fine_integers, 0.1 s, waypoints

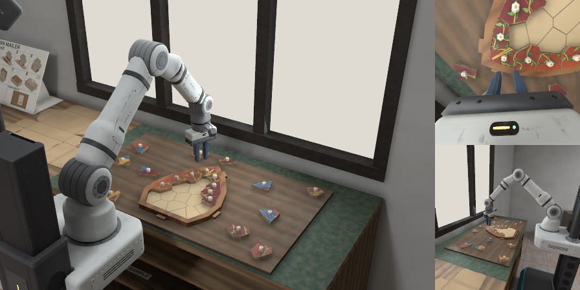R 641 11 827, -1 0 -100, -92 39 1, 26. Base. Camera -787 -958 1849, 74 46 -49, 53 -85 0
64060,1104,82737,17333,-26146,-60,2633,0,0,0

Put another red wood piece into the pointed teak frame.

73002,-1812,82186,17205,-26282,31,2633,21,1,-2
